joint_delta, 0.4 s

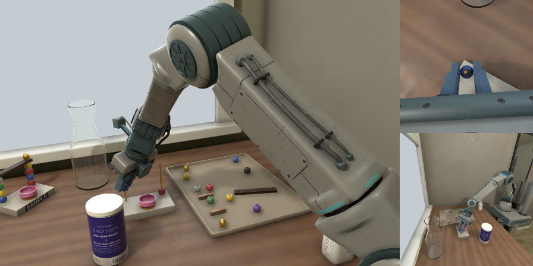R joints -35 46 -23 89 56 26 122, 692 255 71, 42 28 -86, 56 -83 1, 20. Torso joints 488. Base. Camera -185 346 541, 88 -30 -36, -33 -94 -2

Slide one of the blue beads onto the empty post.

R525525538504530464458496 B500500500
